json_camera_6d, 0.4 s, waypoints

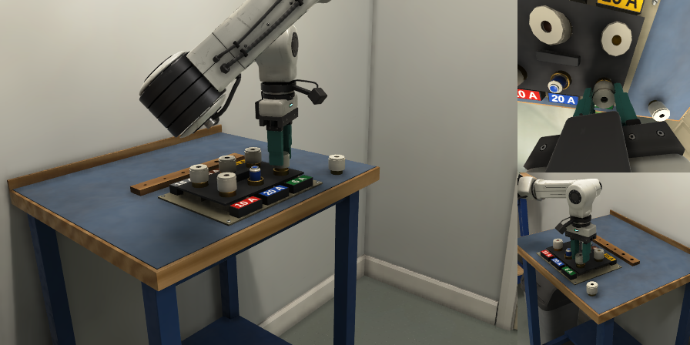R 44 -34 1047, 4 94 33, 39 -32 86, 34. Base. Camera 373, -3 -95 -32
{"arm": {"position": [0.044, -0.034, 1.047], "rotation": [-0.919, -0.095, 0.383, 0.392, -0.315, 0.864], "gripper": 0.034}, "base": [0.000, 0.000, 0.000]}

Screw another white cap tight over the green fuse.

{"arm": {"position": [0.044, -0.034, 1.047], "rotation": [-0.259, -0.304, 0.917, 0.965, -0.122, 0.232], "gripper": 0.025}, "base": [0.000, 0.000, 0.000]}
